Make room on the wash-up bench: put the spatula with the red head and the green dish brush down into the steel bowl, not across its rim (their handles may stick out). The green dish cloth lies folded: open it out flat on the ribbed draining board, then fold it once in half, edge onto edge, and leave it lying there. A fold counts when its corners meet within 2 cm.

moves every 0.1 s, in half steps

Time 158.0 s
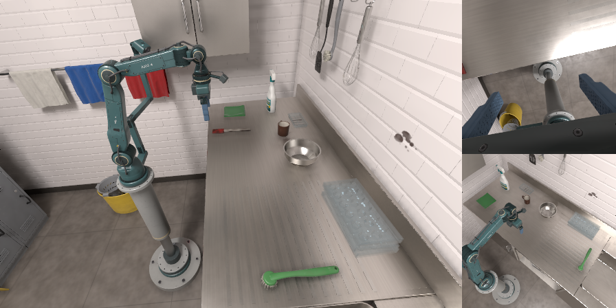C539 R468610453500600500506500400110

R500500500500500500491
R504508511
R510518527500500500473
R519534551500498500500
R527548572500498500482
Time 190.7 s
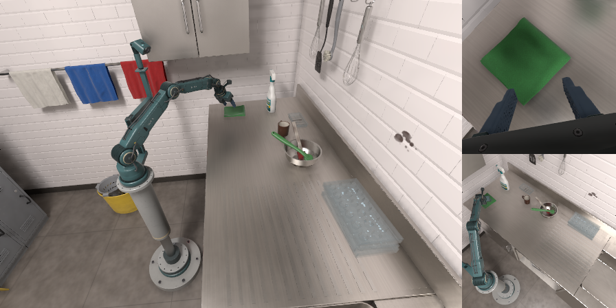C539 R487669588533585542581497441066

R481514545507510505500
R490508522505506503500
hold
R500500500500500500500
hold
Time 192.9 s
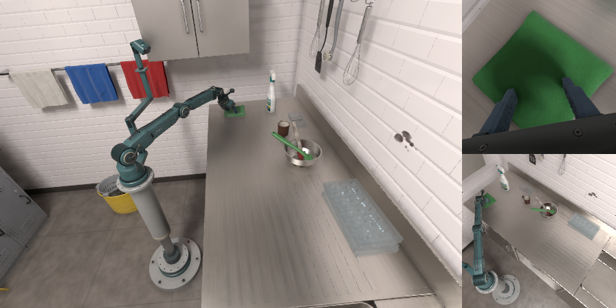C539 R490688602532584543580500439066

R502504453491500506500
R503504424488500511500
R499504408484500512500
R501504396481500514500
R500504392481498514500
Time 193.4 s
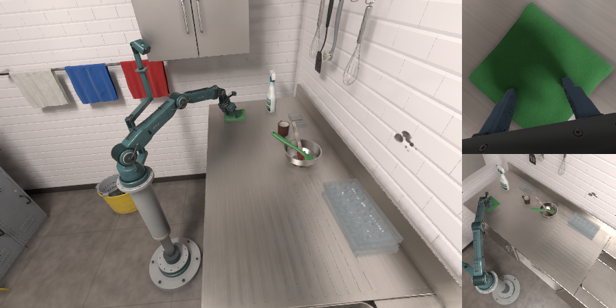C539 R490688584525591533580500439066

R501504389481498514500
R501504389479500515500
R501504389479500515500
R501504387479498515500
R501504387481498514500
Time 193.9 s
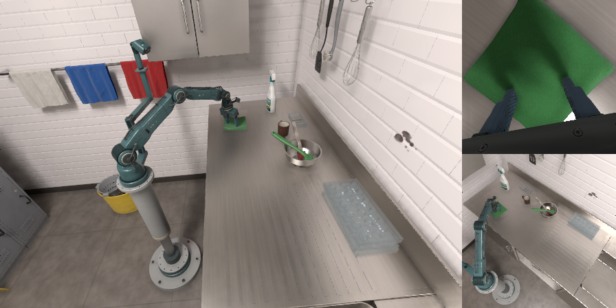C539 R490689556513598517580500440066

R503504389481500514500
R504504391481500514500
R501504389482498512500
R501504387486498509500
R501502389489498506500
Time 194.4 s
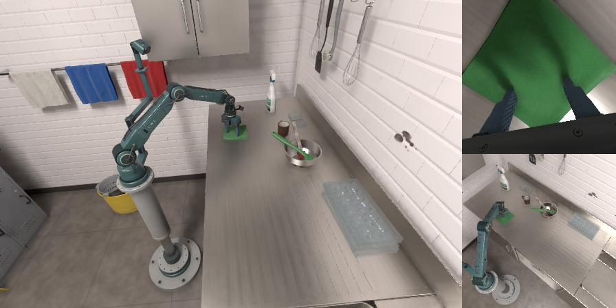C539 R490689528502600503581500441066

R503502397
R504502409496500503500
R503502407
R503502399
R502502393500498500500
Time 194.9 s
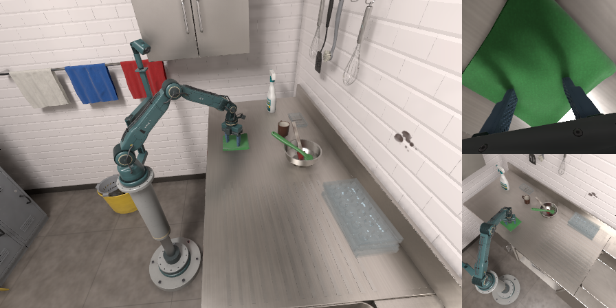C539 R490689503500600500581501442066

R503502389
R503502389
R503502389
R503502389498498498500
R503502389
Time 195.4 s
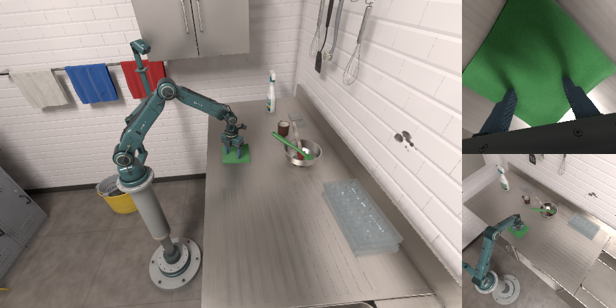C539 R491689478500600501582501443066

R503502387
R503502387500500500500
R503502387
R503502389
R503502389
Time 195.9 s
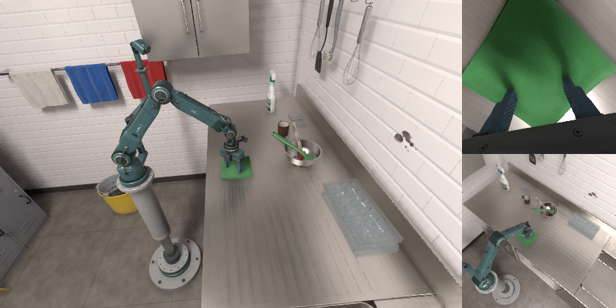C539 R491689448500600500582500443066

R505502387498498500500
R505502387
R505502389
R505502387
R505502387500498498500
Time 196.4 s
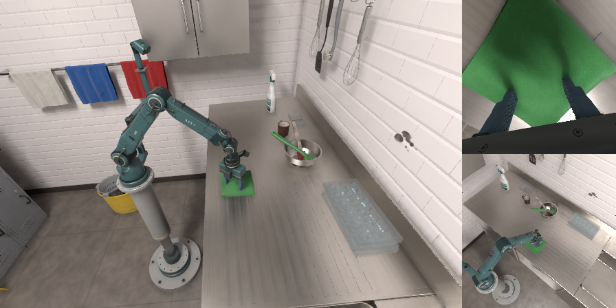C539 R491689420499600500583500444066

R504502391
R503502399
R504502420
R504502442
R504502469
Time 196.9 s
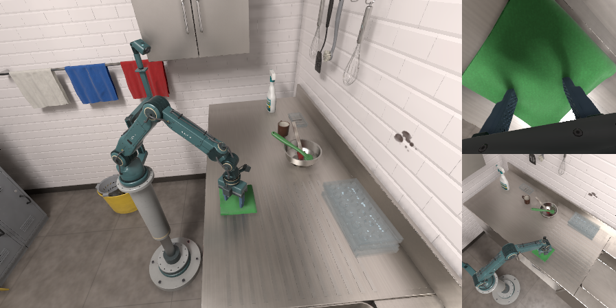C539 R491689398500600500584500445066

hold
R504502497
hold
hold
R502482502500498500500
R500464502500496500495
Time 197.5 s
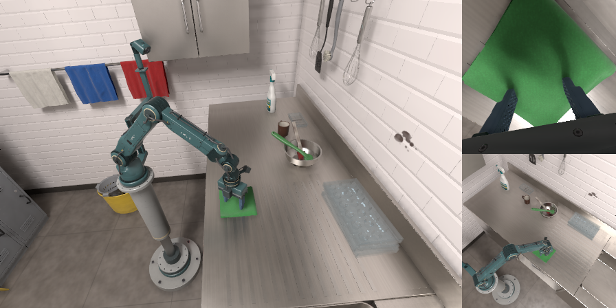C539 R491687396500600500584500446066

R491458508500484500500
R481468516500470500493
R473482520500462500500
R472490520500460500496
R472492520500460500500
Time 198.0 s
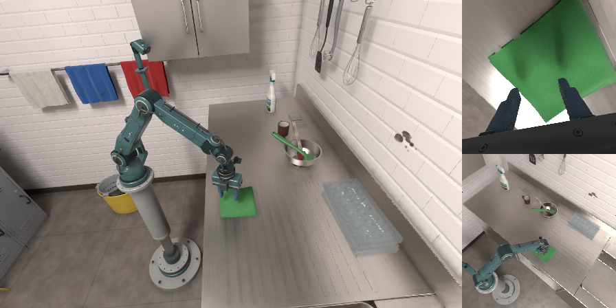C539 R485681400500600500596500470055

R472492520500458500496
R472494520500460500500
R470494521500462500500
R475494516500468500500
R482496512500476500500
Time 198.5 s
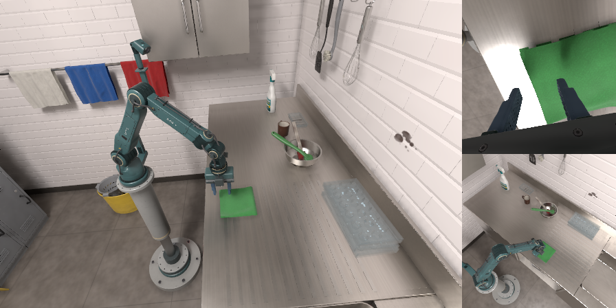C539 R479680405500600500600500500051

R491498506500486500500
hold
hold
hold
R500516500500502500483
R500530500500502500471
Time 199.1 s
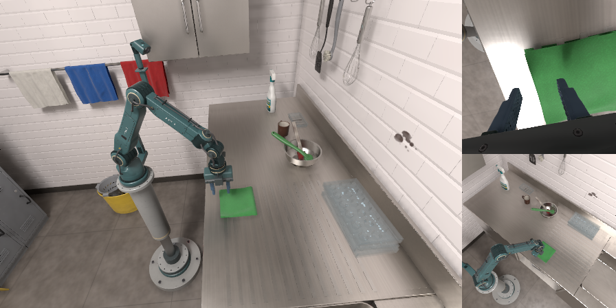C539 R478680405500600500600500506051

R498540500
R498538498500500500470
R498532498
R500522500
R500512500
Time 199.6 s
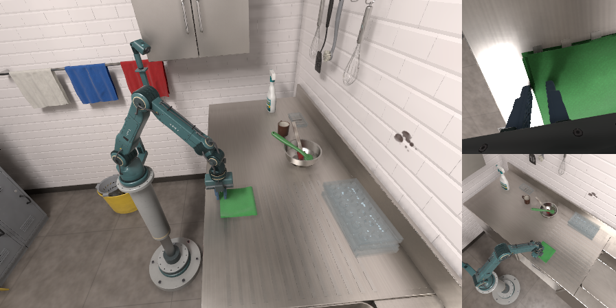C539 R477688405500600500600500506021

R502504500500500500493
hold
R502502502500500500493
R504502501500500500493
R506502501
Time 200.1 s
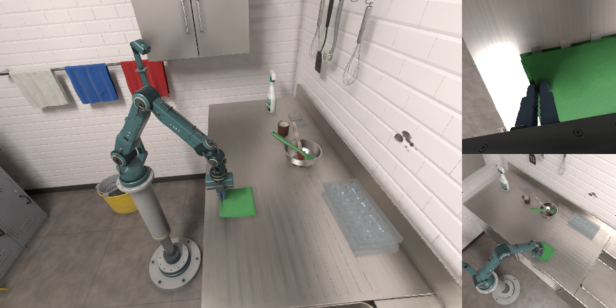C539 R478689405500600500600500506006

R508502500
R508504500
R506504501500500500495
R506502501
hold
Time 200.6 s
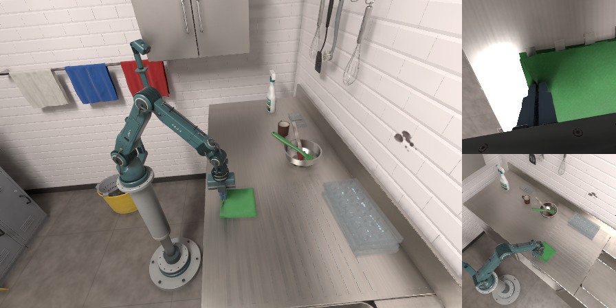C539 R480689405500600500600500506003

hold
R502494502
R504484501
R511474502
R513468501
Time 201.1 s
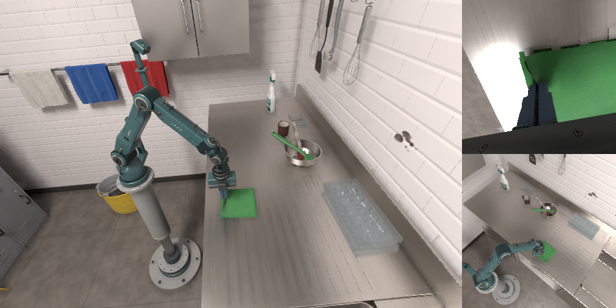C539 R481686405500600500600500506003

R511476502
hold
hold
hold
R516486499500500498500
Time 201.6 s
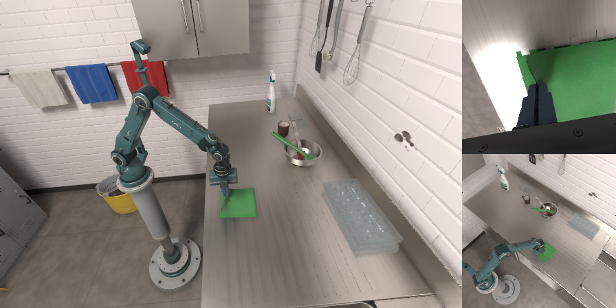C539 R482683406500600500600500506003

R536470499499500496500
R559464500499502494500
R576470501498502492500
R590482500498502490500
R598492500498502488500
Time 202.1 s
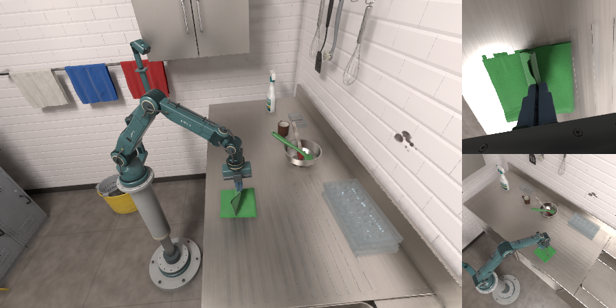C539 R497676405505600499600495505003

R602500501499504486500
R602500501499504486500
R602500501497504486500
R602500501497502486500
R602502501497504486500
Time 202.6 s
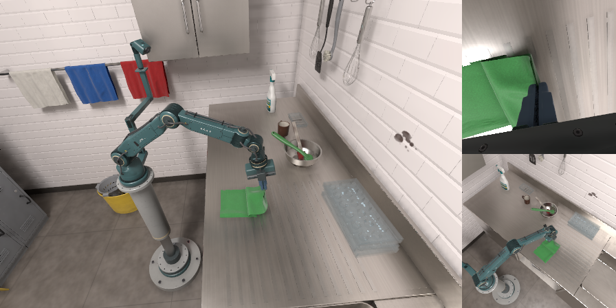C539 R526676405517599497599483502003

R598504500500504488500
R586514500498502490500
R574526501498502490500
R557536500
R543540499499502494500
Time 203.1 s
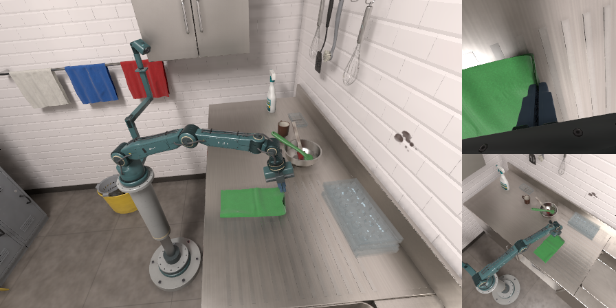C539 R544682405523597495597477500003

R531538500
R525530501499500496520
R514518499
hold
hold
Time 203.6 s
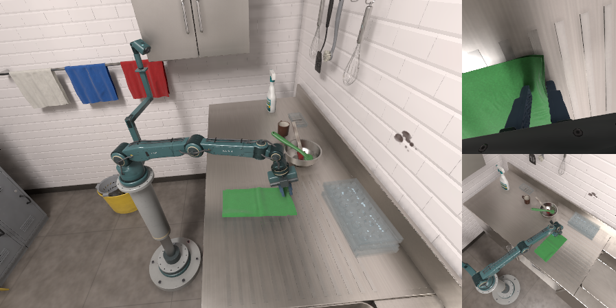C539 R548687405525597494597475500023

R500498500
R502480500
R502460502502502498507
R496448503504512499500
R487448505504522501500
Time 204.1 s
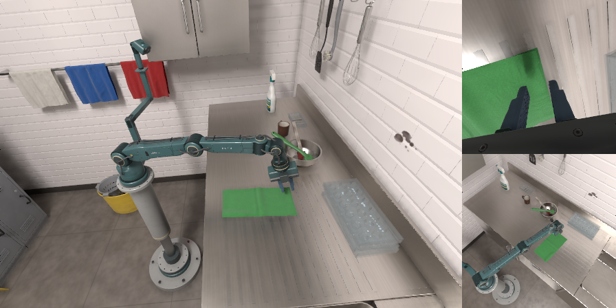C539 R548680406526597495596474494030

R477466507507532505500
R471480508509536506503
R469490508510540508500
R469488510509540506500
R469490510509538506500
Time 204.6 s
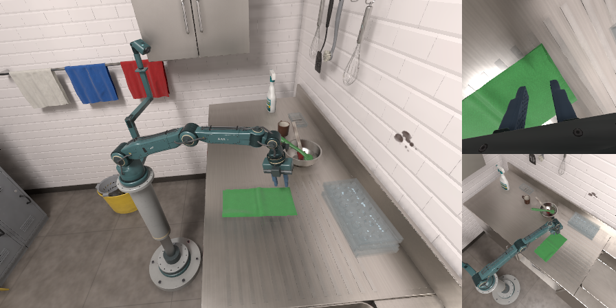C539 R541675408519598495590480462033

R469490508509538504504
R469492508507540505500
R469490508507540505500
R469494510508538507500
R469496508507538505504
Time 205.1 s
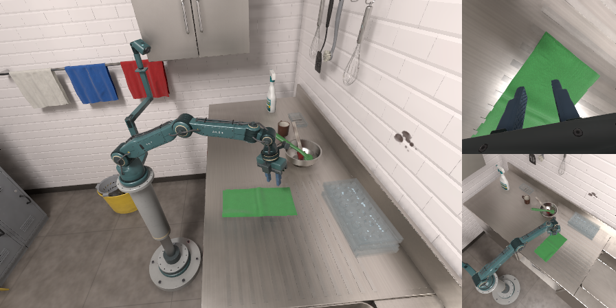C539 R533673410513599496573488433041

R469498508507538505500
R469500508507540505500
R469504508506540507500
R469506508503540505504
R469508510503540505500
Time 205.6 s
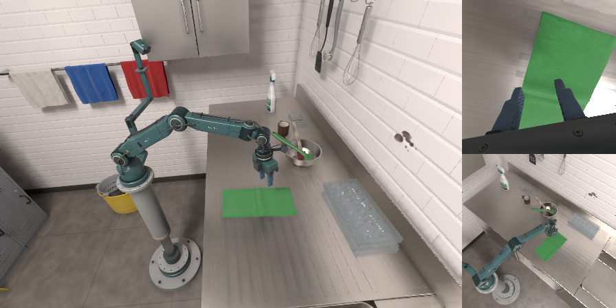C539 R525674412508600497546493411045

R471508508503540505500
R469508508506540507500
R469508508505538505504
R469508508503538505500
R471508508503538505500
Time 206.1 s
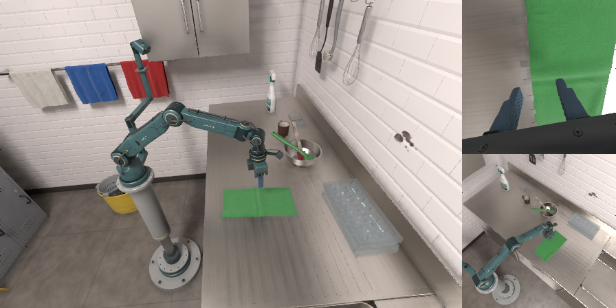C539 R518676415502600498513498401049

R477506507503532505500
R482506504503524504500
hold
R496500501
hold
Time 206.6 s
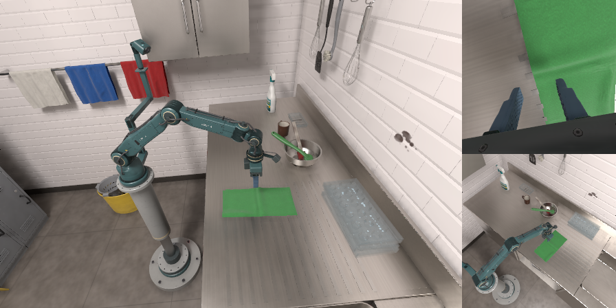C539 R515676416500600500499500400049

hold
hold
R503518504500502500488
R507538505500502500473
R508554507
R508556507
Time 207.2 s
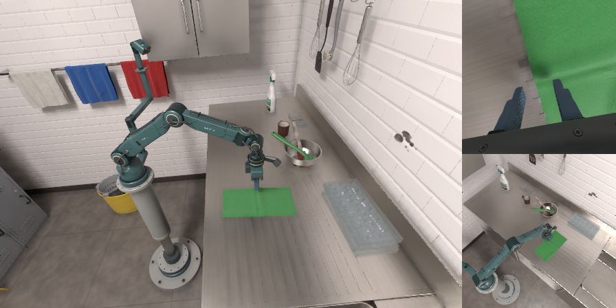C539 R516684417500600500499500400030

R503546505
R502532502
R500516500
R500506500500502500492
hold
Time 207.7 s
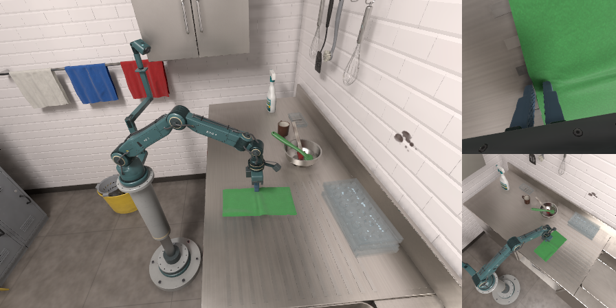C539 R516690417500600500498500400014

R500502498500500502494
R501502496
R501502494
R500502492
R498502490
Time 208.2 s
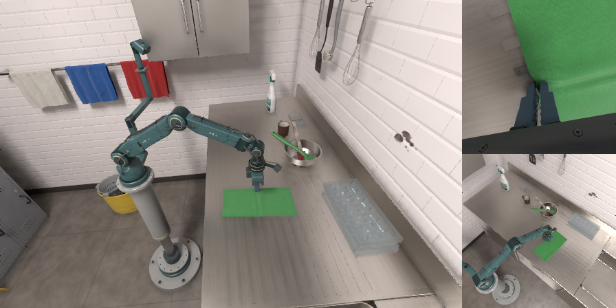C539 R516689416500600500498500400007

R498502492
R499502494
R501502496
hold
R499494496
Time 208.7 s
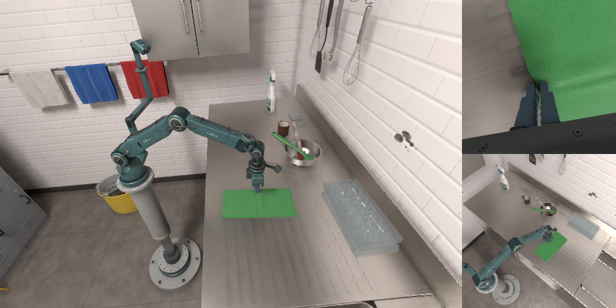C539 R516689415499600500498500400007

R499484494
R500472490500500498495
R501468487
R500476490
hold
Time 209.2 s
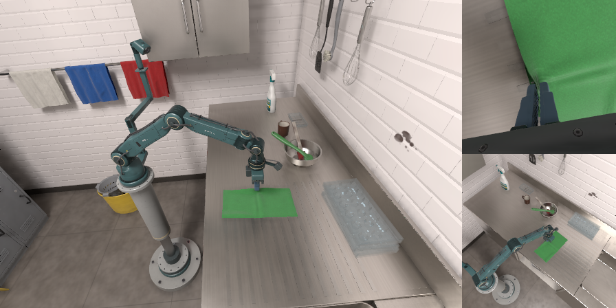C539 R516684413500600500498500400005

hold
hold
R496514509500500500520
R493526516500500500523
R493532516
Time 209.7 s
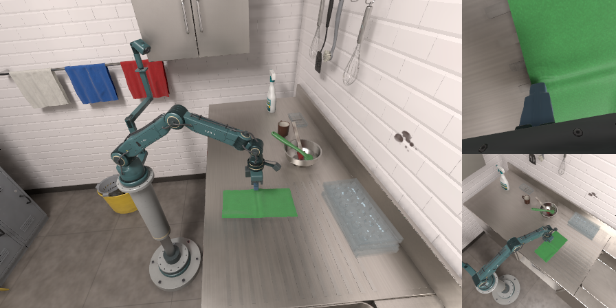C539 R515687414500600500498500400000

R496528509
hold
R500506500
R500502500
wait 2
R500502500500500502492
hold
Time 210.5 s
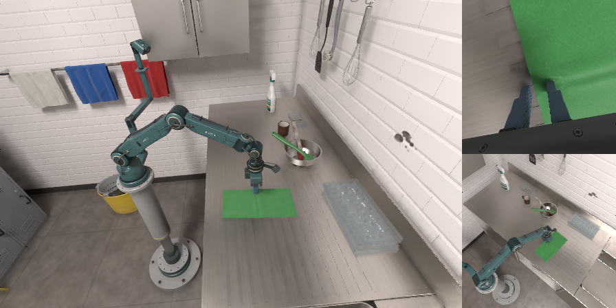C539 R515690415500600500498500400023

hold
hold
hold
hold
R500502498500500500492
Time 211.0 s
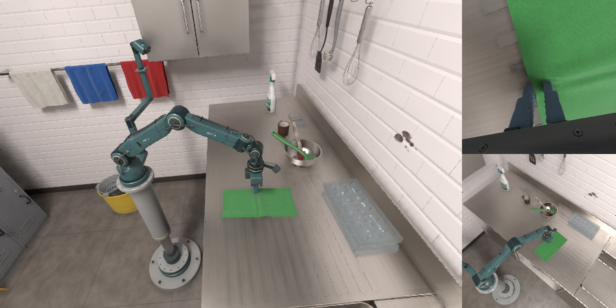C539 R515690415500600500498500400008

R499502496500500500492
R498502492
R500502490
R500502490
R500504490
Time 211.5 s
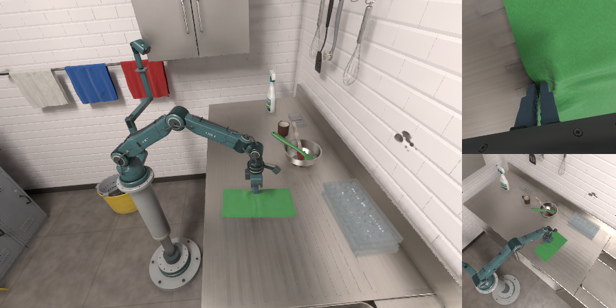C539 R515689413500600500498500400006

hold
hold
R500498498
R499490496
R501480494
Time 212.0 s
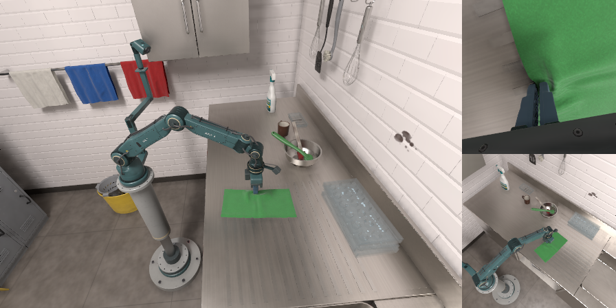C539 R515688412499600500498500400005

R500468492500500498495
R501470494
R499484496
hold
hold
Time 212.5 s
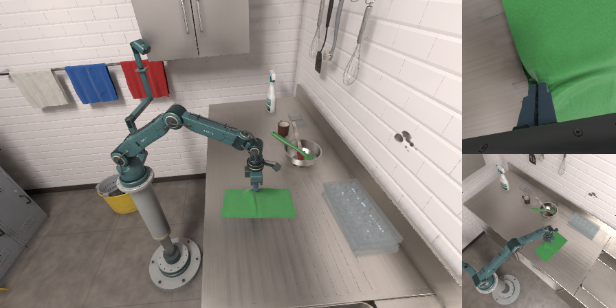C539 R515684411500600500498500400002

R500500500
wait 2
R499500478
R496500454
R495500438500502498500
R496498433
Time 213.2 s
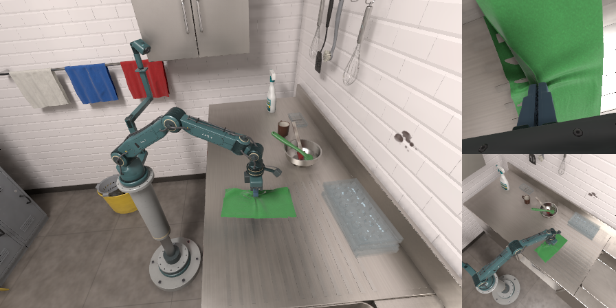C539 R514684402501600500497500400002

R497494429497502496500
R497492425
R497490425497502496500
R495490427
R495492427498502498500
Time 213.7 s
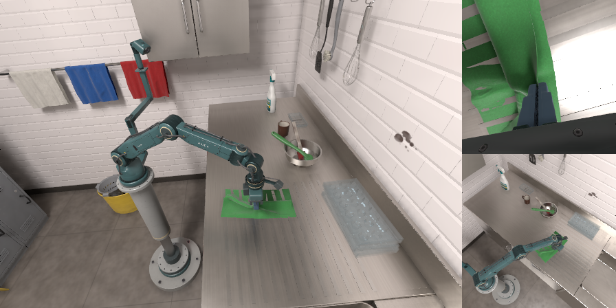C539 R513682384503600498496498400002

R497494427498502498500
R497498425497502496500
R496500423
R496498423
R496500423498502498500
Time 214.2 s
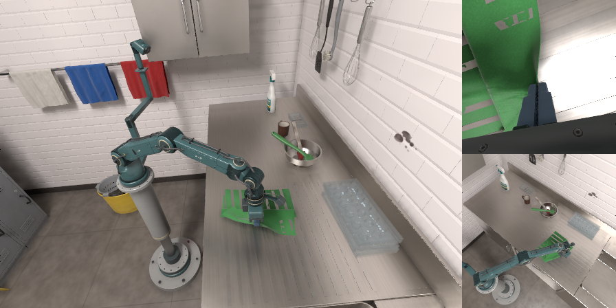C539 R512681365505600497495497400002

R496502423497502496500
R495506426
R497518435
R497530446500500498500
R497534458
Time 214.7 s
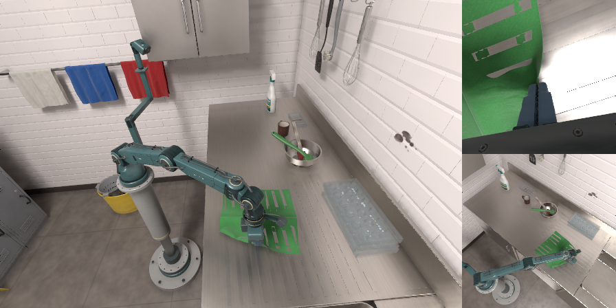C539 R511685348507600496494496400002

R499526467500500498520
R500516482
hold
hold
R500498500498502500503
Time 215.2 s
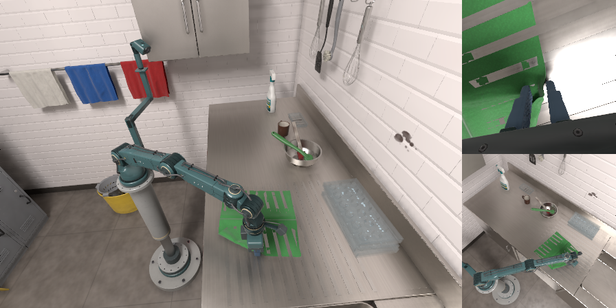C539 R511688345507600496494496400025

R500482498
R500462498500500498506
R495444495
R485436495498500498512
R471450498500500502500
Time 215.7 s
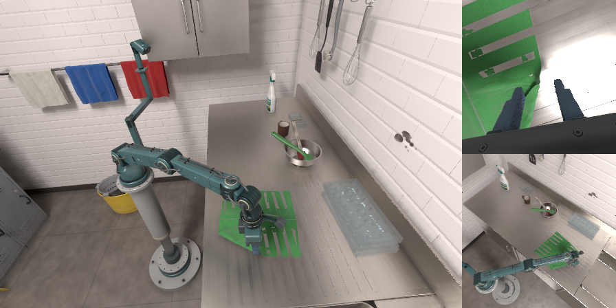C539 R509677344508600494494495400043

R460468502503500505507
R458496503506500509500
R466510503506500509500
R480514500
hold
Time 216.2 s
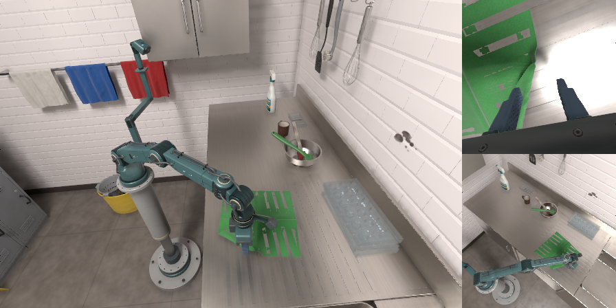C539 R501676345503600498494498400050

hold
hold
R492502518500498502500
R480506539500496502497
R467508558500494502500
R461510569502494502500
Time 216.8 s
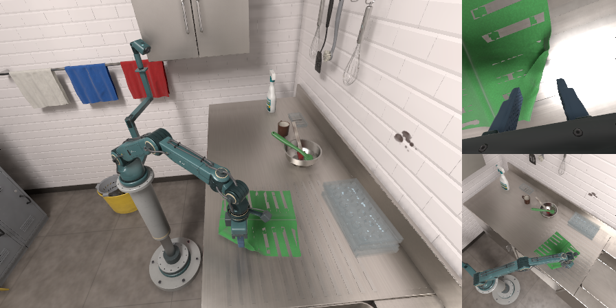C539 R497678353502600498497498400050

R457510576502492502500
R454510581502492502496
R458510572503492504497
R468508554
R482506532500496502500
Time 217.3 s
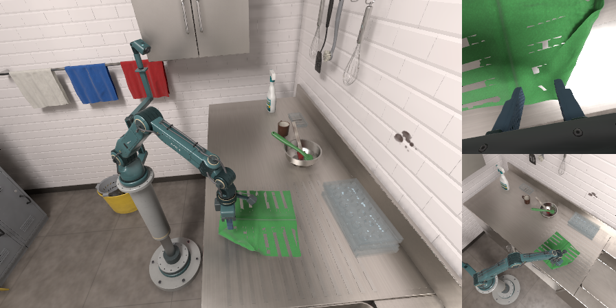C539 R487680370500600500502500400044

R493502514
hold
hold
R504514497500508500489
R505530495500514500480
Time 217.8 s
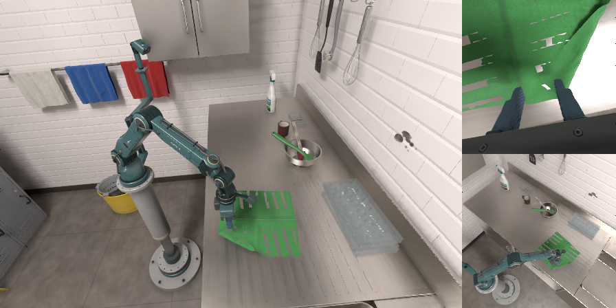C539 R487682370500600500500500400044

R505540495500516500500
R505538495500514500500
R504532497
R502522498
R500512500
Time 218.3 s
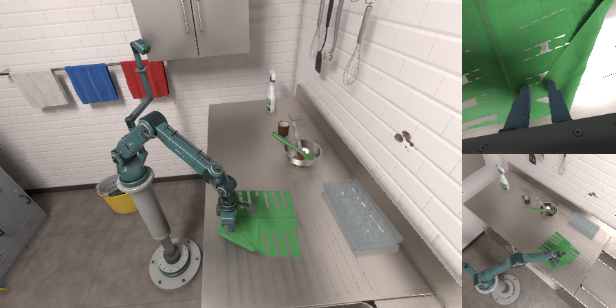C539 R488690369500600500492500400024

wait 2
R500502500500500500490
R500502500500500500490
R500502500500500500490
hold
R500502500
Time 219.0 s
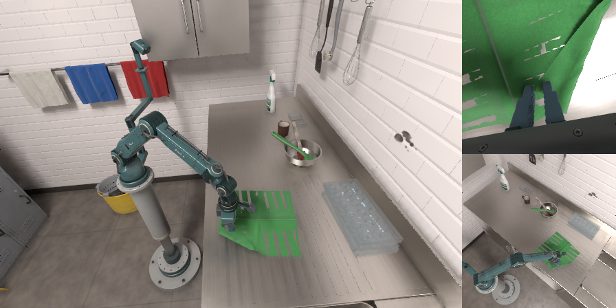C539 R488690369500600499492499400014

hold
R500502500502500500495
R500502498
R499502494500500500495
R500502490
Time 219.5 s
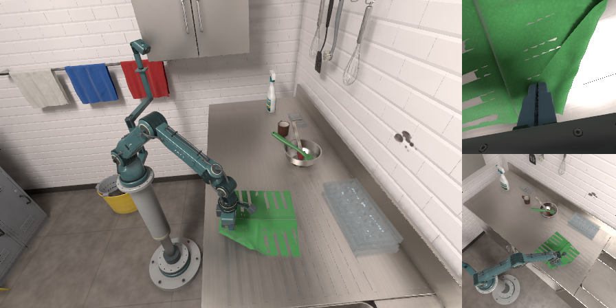C539 R488690369500600500492500400002

R500502490
R498502490
R498502492
R499502494
R500500498
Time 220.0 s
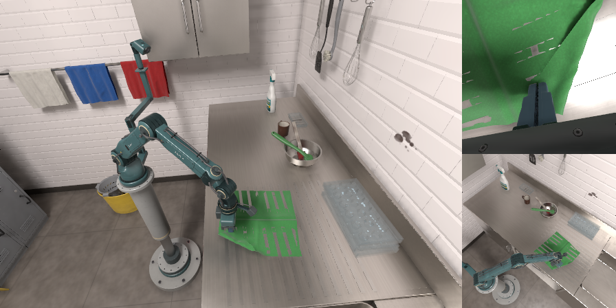C539 R488690367500600500492500400002

R500492498
R499484496
R500472492
R500468490
R500476492
